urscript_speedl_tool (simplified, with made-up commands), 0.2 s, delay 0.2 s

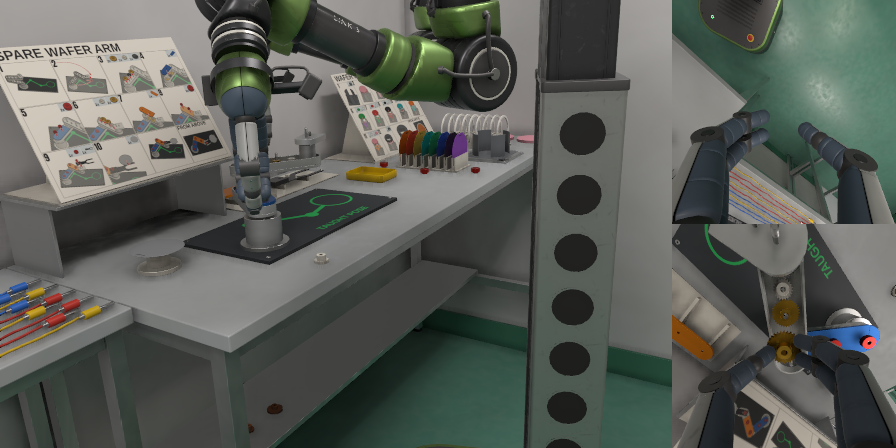R -175 211 1320, 1 100 1, 31 1 -95, 20, tips 0 -18 146, 12 19 147, -12 19 147. L -103 174 685, 0 100 1, 12 1 -99, 31, tips 0 25 145, 12 -24 146, -12 -24 146. Base. Camera 403, -2 30 95, 100 6 0

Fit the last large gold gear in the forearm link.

right: speedl(in_tool([-0.004, 0.000, 0.009, 0.01, -0.03, -0.04]), a=5)
right: rq_move(245)
right: set_thumb([0.000, 0.000, 0.000])
right: set_index([0.000, 0.000, 0.000])
right: set_middle([0.000, 0.000, 0.000])
left: speedl(in_tool([0.000, 0.000, 0.000, 0.00, 0.00, 0.00]), a=5)
left: rq_move(192)
left: set_thumb([0.000, 0.000, 0.000])
left: set_index([0.000, 0.000, 0.000])
left: set_middle([0.000, 0.000, 0.000])
set_base([0.000, 0.000, 0.00])
